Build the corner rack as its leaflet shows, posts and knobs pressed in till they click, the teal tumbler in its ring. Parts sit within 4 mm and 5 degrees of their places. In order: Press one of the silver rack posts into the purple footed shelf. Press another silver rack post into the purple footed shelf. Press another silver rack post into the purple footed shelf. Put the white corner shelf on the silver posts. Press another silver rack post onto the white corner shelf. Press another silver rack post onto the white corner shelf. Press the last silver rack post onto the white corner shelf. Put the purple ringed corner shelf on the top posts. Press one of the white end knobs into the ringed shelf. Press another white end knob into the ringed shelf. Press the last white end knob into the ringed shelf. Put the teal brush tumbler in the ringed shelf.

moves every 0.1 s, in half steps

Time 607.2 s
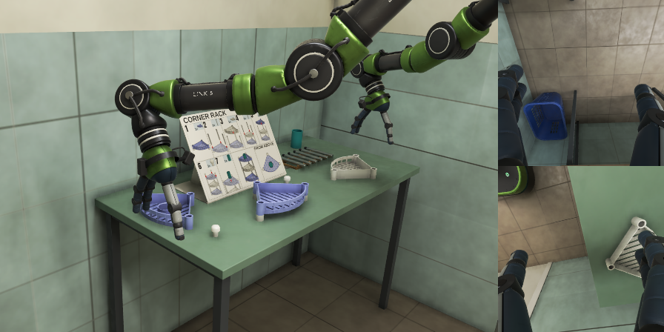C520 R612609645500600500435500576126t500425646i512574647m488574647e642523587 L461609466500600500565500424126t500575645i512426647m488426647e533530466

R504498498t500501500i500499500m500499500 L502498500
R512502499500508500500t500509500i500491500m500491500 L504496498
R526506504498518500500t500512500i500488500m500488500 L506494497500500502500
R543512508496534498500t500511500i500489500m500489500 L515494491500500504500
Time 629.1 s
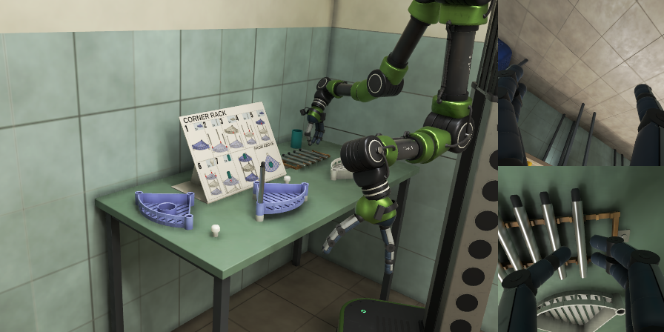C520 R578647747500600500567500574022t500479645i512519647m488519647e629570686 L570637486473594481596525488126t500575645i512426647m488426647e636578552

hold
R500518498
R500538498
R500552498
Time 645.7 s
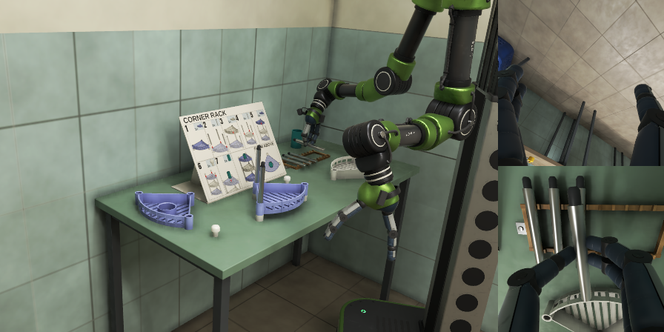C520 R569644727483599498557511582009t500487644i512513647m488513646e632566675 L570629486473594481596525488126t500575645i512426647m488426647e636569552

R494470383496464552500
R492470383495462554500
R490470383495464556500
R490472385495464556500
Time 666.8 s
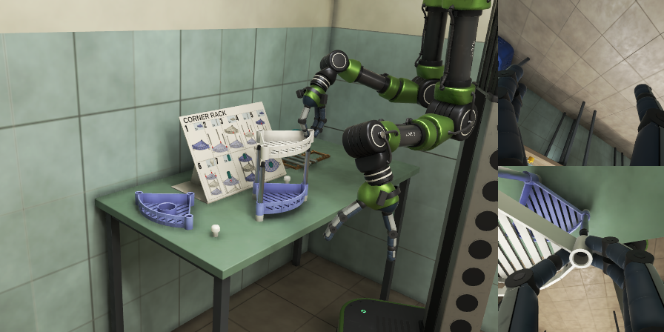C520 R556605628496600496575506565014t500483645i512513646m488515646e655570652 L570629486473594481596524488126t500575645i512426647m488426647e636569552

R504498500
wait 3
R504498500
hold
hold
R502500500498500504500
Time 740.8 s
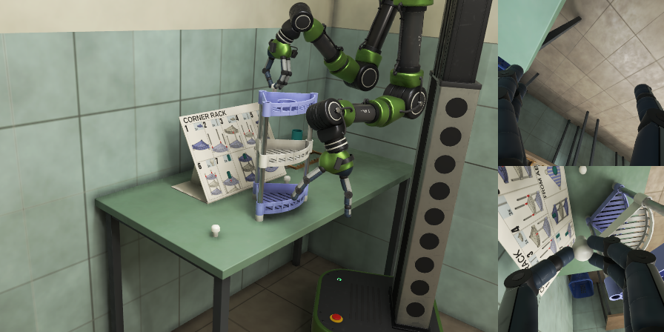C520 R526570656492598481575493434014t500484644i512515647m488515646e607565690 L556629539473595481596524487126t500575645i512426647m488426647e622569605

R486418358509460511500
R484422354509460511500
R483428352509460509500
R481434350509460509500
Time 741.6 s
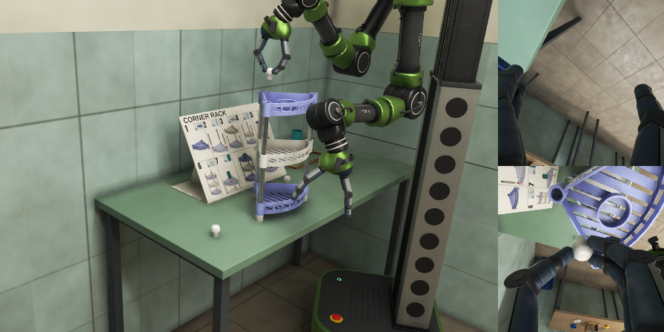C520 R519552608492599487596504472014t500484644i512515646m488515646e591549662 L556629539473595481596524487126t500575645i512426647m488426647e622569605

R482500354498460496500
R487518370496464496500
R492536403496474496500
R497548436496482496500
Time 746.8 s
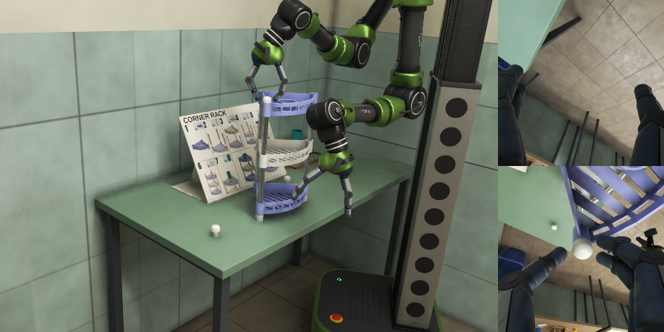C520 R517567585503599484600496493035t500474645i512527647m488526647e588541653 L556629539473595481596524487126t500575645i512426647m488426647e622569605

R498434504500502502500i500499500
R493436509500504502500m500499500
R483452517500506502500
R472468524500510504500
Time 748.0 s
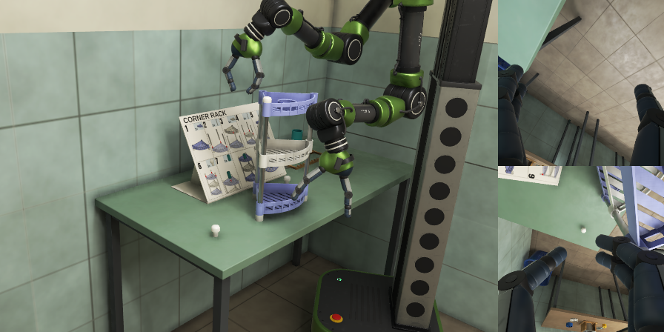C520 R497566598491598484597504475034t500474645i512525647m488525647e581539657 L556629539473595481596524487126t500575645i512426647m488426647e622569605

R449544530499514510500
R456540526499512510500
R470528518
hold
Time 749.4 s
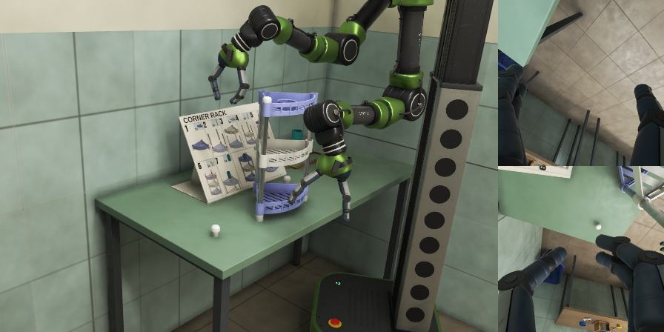C520 R487572593486598484594509468034t500474645i512525647m488525647e576539650 L552628530473594481596525487126t500575645i512426647m488426647e619569596

B506544500
B506548499
B507552499
B507556499
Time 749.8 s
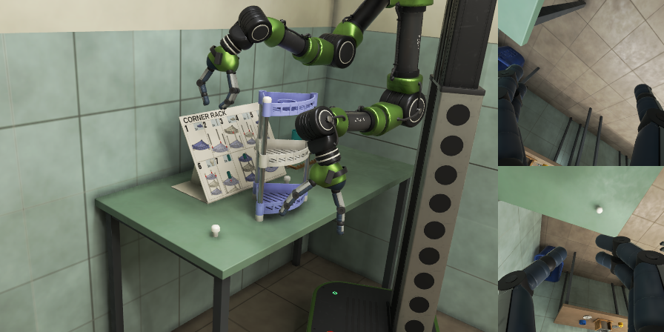C520 R480572574486598484594509468034t500474645i512525647m488525647e570539631 L545629512473594481596524487126t500575645i512426647m488426647e612569577

B508560499
B508562499
B508564499
B508564499
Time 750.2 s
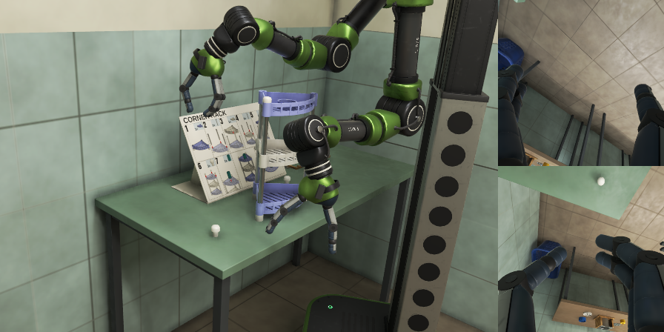C520 R471572550486598484594509468034t500474645i512525647m488525647e561539607 L536629487473595481596524487126t500575645i512426647m488426647e603569553

B508564498
B508563499
B508561499
B508558499
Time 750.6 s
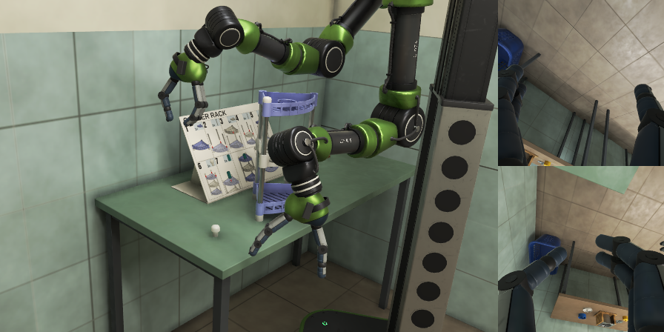C520 R462572526485598484594509468034t500474645i512525647m488525647e552539582 L527629463473595481596524486126t500575645i512426647m488426647e594569528

B507555499
B506551499
B505545499
B505540499
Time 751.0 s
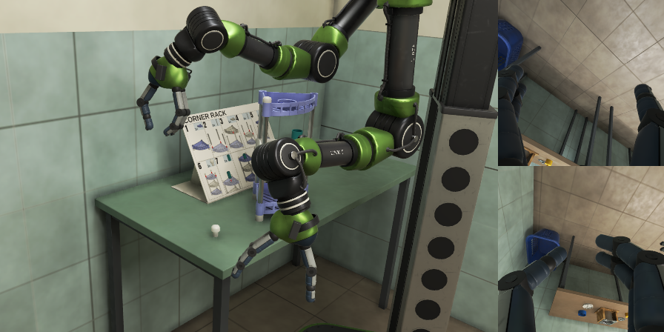C520 R454573506486598485594509467034t500474645i512525647m488525647e545539562 L519629442473595482596524486126t500575645i512426647m488426647e586569508

B504534500
B504528500
B503521500
B502514499
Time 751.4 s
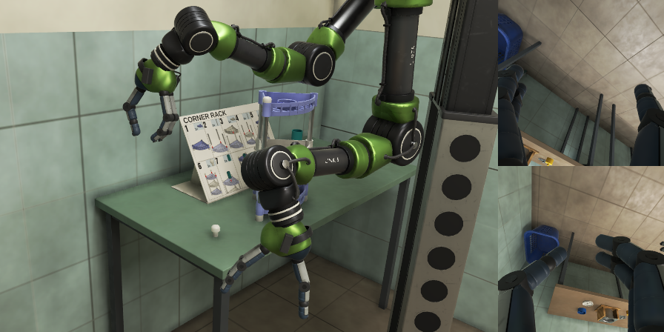C520 R450572494485598485594509467034t500474645i512525647m488525647e540539551 L515629431473595482596524486126t500575645i512426647m488426647e582569496

hold
hold
hold
hold
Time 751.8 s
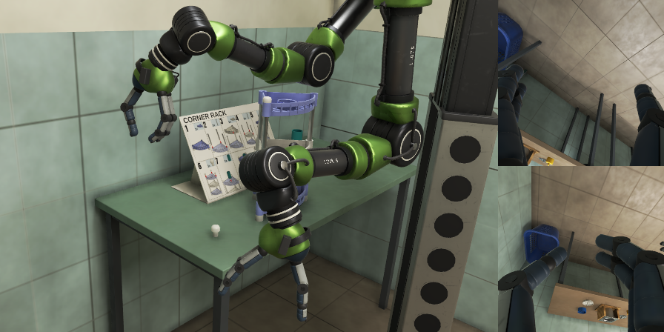C520 R449572494485598484594509467034t500474645i512525647m488525647e540539549 L514628430473594481596525486126t500575645i512426647m488426647e581569495

hold
hold
R511518517502502500500
R525536538502504498500
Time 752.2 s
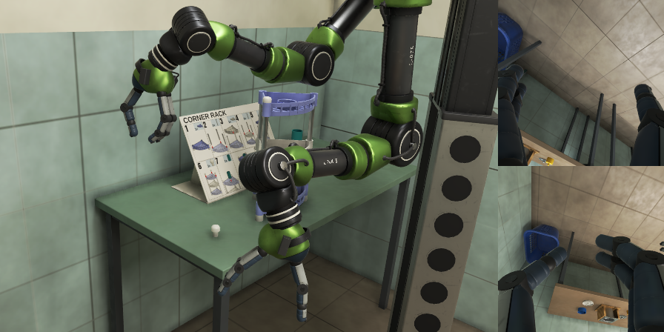C520 R449573493485598485594509467034t500474645i512525647m488525647e540539549 L514629430473595481596524486126t500575645i512426647m488426647e581569495

R539562566502506498500
R549578581504506496500
R554590591504508496500
R556596595504508496500
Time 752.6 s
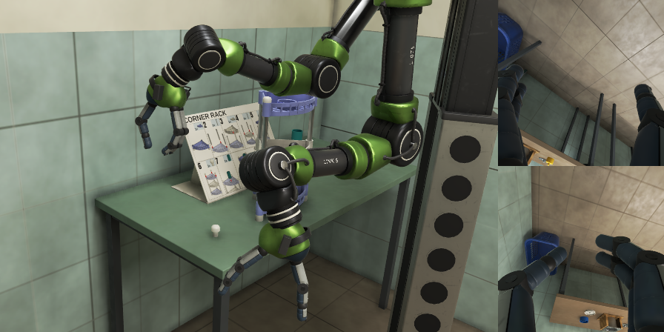C520 R456584504486598487593508464034t500474645i512525647m488525647e547549557 L514629430473594481596525486126t500575645i512426647m488426647e581569495

R556600597504508496500
R556602597504508494500
R556602597504508494500
R556602597504508494500
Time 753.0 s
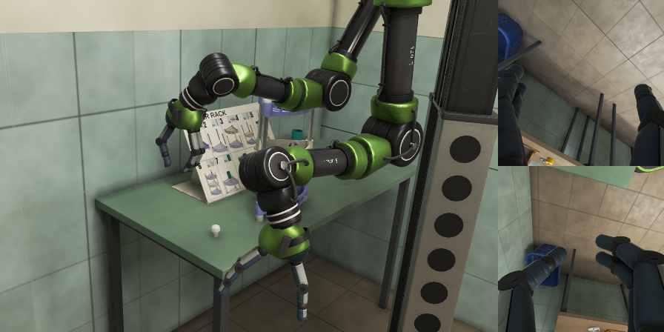C520 R464600519488599490591506460034t500474645i512525647m488525647e557559567 L514629430473595481596525486126t500575645i512426647m488426647e581569495

R556602595504510494500
R556602597506512495500
R556600595507514493500
R556600597507514491500
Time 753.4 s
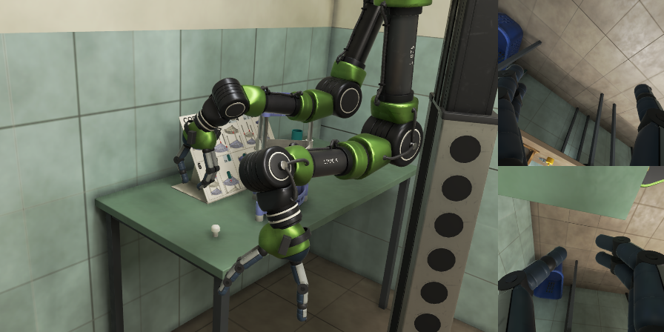C520 R473616534491599493589505455034t500474645i512525647m488525647e567565576 L514629430473595481596525486126t500575645i512426647m488426647e581569495

R556602595509516489500
R552602591509518489500
R545600578509516489500
R539596564507514491500
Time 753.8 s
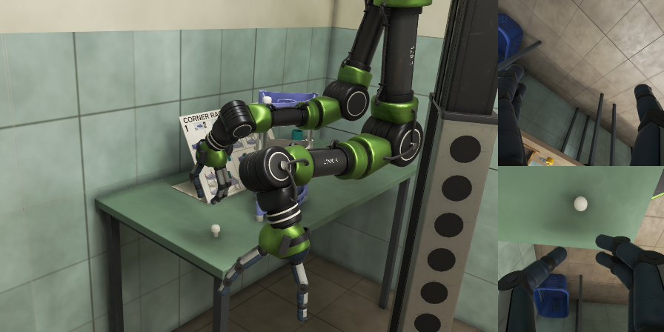C520 R481632549497600498585501447034t500474645i512525647m488525647e573567582 L514629430473594481596525486126t500575645i512426647m488426647e581569495

R528586545
R520574528502506496500
R511548513
hold
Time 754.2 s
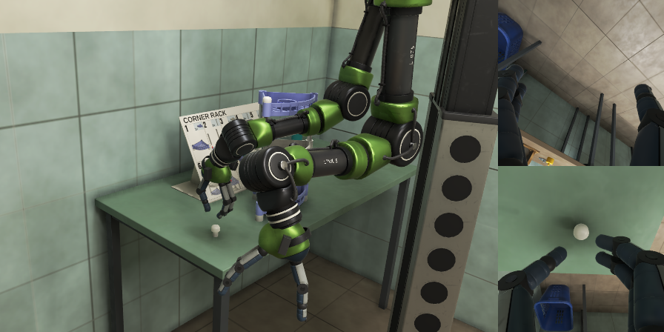C520 R484645554500600500583500444034t500474645i512525647m488525647e573567583 L514629430473595481596524486126t500575645i512426647m488426647e581569495

R504508502
hold
hold
hold
R502516502
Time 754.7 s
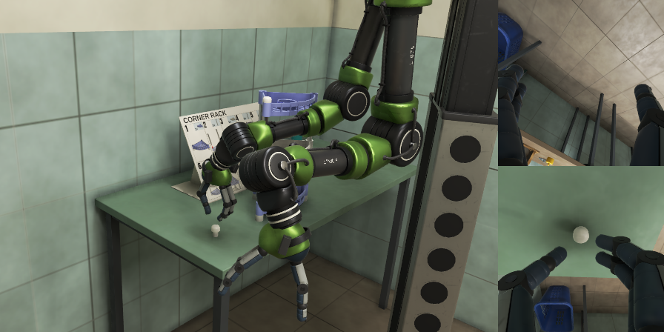C520 R485646554500600500583500444034t500474645i512525647m488525647e573567583 L514629430473595481596524486126t500575645i512426647m488426647e581569495

R502534504
R501546506
R503548506502500500500
R504542504
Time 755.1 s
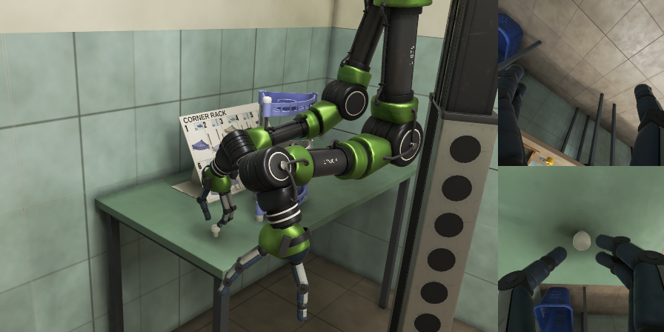C520 R485652555500600500583500444034t500474645i512525647m488525647e572567582 L514629430473595481596524486126t500575645i512426647m488426647e581569495

R504536502
R502522502500500502500
R502512502
hold
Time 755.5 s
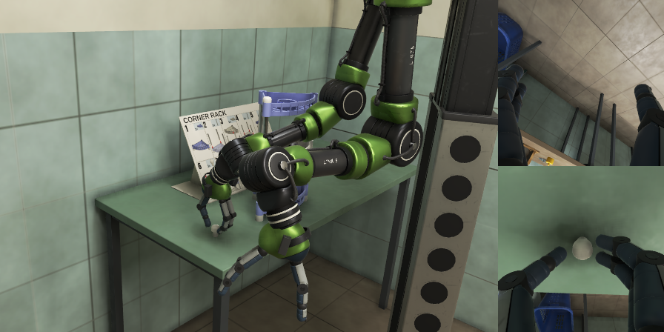C520 R485656555500600500583500444034t500474645i512525647m488525647e570566581 L514629430473595481596524486126t500575645i512426647m488426647e581569495

hold
hold
Rt500504500i500496500m500495500
Rt500505500i500495500m500494500
Rt500505500i500495500m500494500
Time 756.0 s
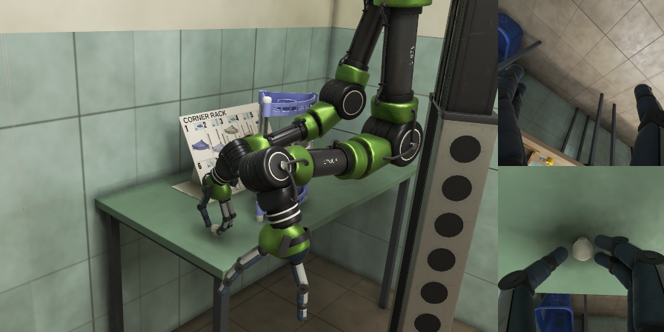C520 R485657555500600500583501444028t500477645i512523647m488522647e570566581 L514629430473595481596524486126t500575645i512426647m488426647e581569495

Rt500505500i500495500m500494500
Rt500505500i500495500m500494500
Rt500505500i500495500m500494500
Rt500499500i500495500m500499499
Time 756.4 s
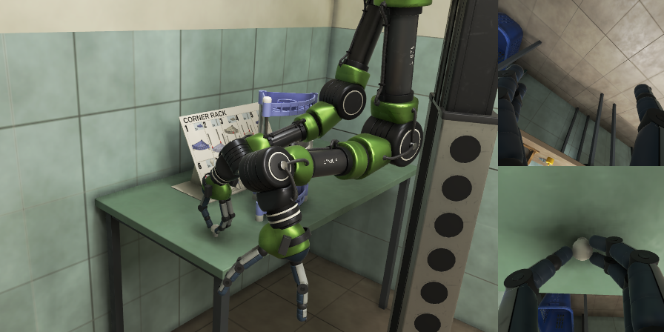C520 R485657555500600500583501444018t500482646i512518647m488517648e570566581 L514629430473595481596524486126t500575645i512426647m488426647e581569495

Rt500499500i500495500
Rt500510496i500494497m500491496
Rt500520492i500489495m500485495
R502494500t500521491i500489495m500485495
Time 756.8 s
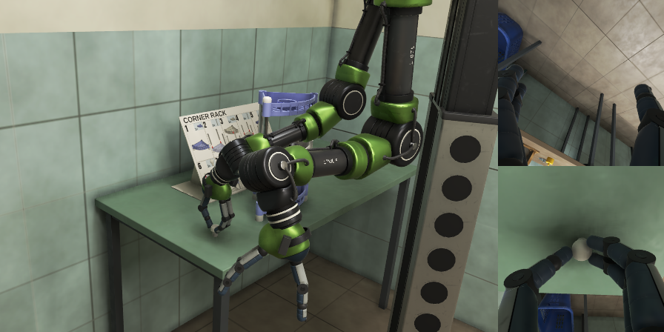C520 R485657555500600500583501444015t500482645i512515646m488515646e570566581 L514629430473595481596524486126t500575645i512426647m488426647e581569495

R500470500t500518492
R496442498502498500500t500517493i500488495m500484494
R485408491504492502500
R473384482508488505500
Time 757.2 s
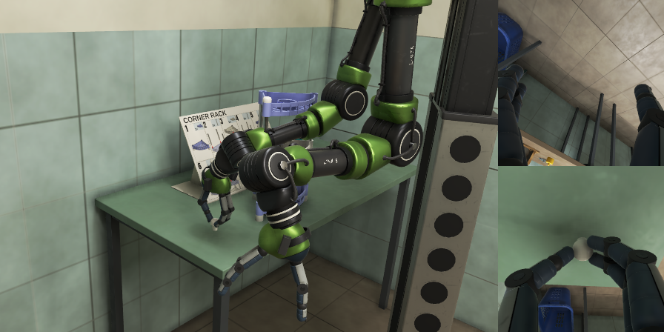C520 R484650555499600501583501444015t500484644i512516646m488516647e572567582 L514629430473595481596524486126t500575645i512426647m488426647e581569495

R458370472509482507500t500518493i500487495m500482493
R449364467509480507500t500520491i500485494m500481492
R439362465510478505500t500522490i500483493m500479491
R433362464508480505500t500523489i500482493m500478491
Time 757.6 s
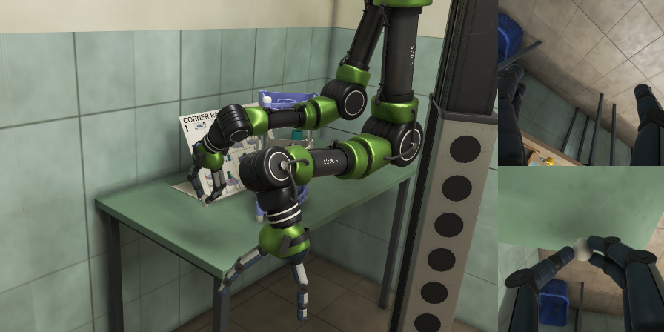C520 R476629550495600506588507453014t500484645i512515646m488516647e570566580 L514629430473595481596524486126t500575645i512426647m488426647e581569495

R431364466506484503500
R428364468502486500500
R428364472498486500500
R426364474496486498500
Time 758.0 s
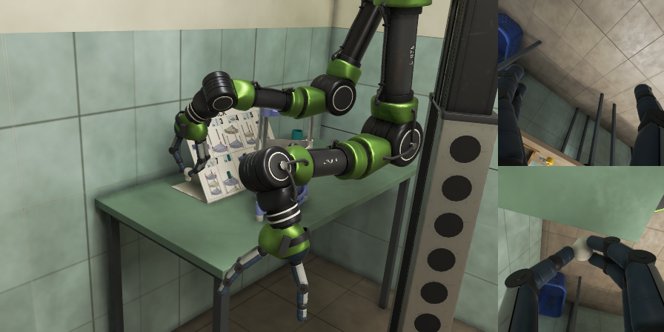C520 R465608545494600507592508461014t500484645i512515646m488515647e560562575 L514629430473595481596524486126t500575645i512426647m488426647e581569495

R426364476496486498500
R424364475498484498500
R424364475498482500500
R424364475498478500500
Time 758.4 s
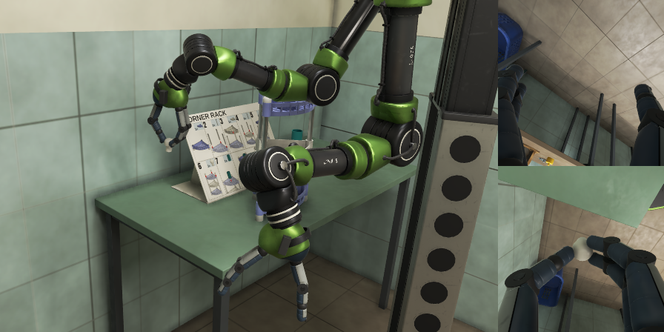C520 R452587541495600505595507469014t500484645i512515646m488515647e547554570 L514629430473595481596524486126t500575645i512426647m488426647e581569495

R424366475498476500500
R426368476498474500500
R430376476496476498500
R438386479496476498500
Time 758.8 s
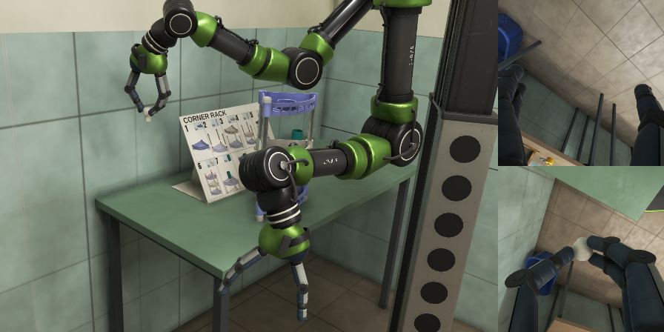C520 R440567537495600504598506482014t500484644i512515646m488515647e534543565 L514629430473595481596524486126t500575645i512426647m488426647e581569495

R447404483496480498500
R459424486496482498500
R475450492
R488472497i500482492m500478490
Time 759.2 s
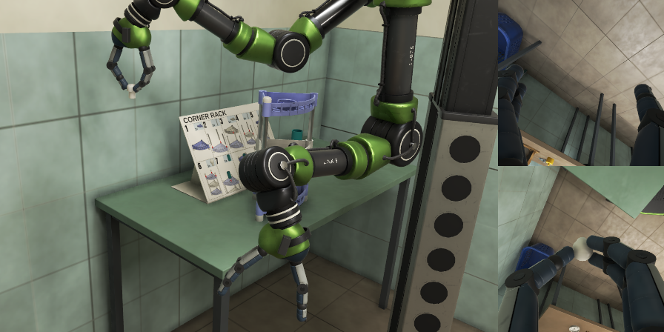C520 R432554534496600502600504492014t500484644i512515646m488515647e525533563 L514629430473595481596524486126t500575645i512426647m488426647e581569495

R498488502498498500500
hold
hold
hold
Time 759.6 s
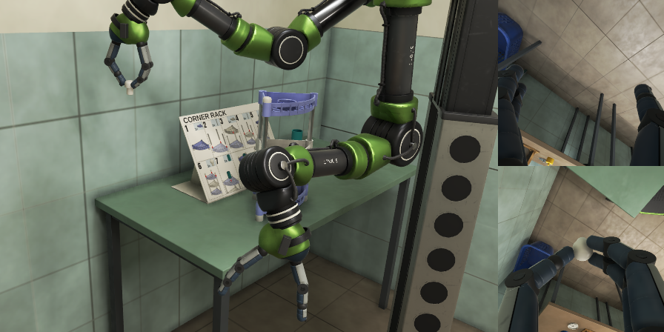C520 R432553534497600501600503493014t500484645i512515646m488515647e524532563 L514629430473595481596524486126t500575645i512426647m488426647e581569495

hold
B498496500
B494489500
B489481500
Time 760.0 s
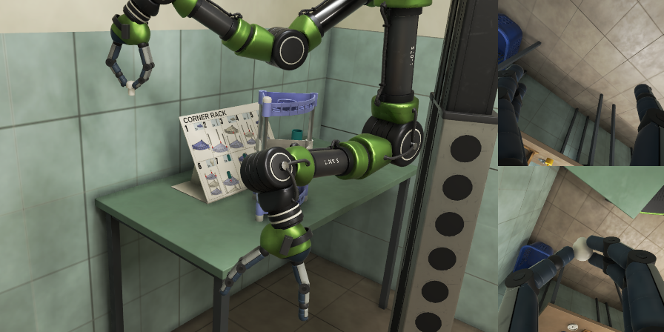C520 R433553535497600501600503493014t500484645i512515646m488515647e526532565 L515629432473595482596524486126t500575645i512426647m488426647e583569497

B485473500
L507494507 B481466500
B477459500
R504498502 B474453500
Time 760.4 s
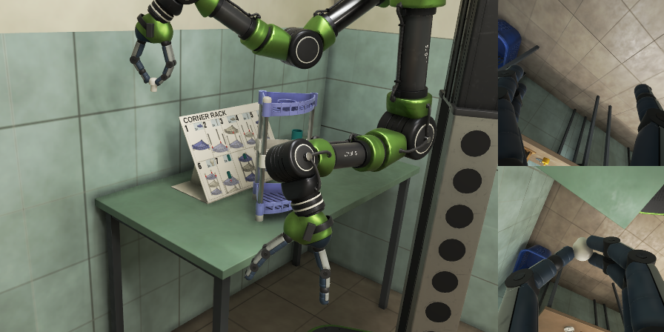C520 R446553549497600501600503493014t500484645i512515646m488515647e537532577 L528629445473595481596524486126t500575645i512426647m488426647e594569508

B472448500
B469444500
B467441500
B466438500
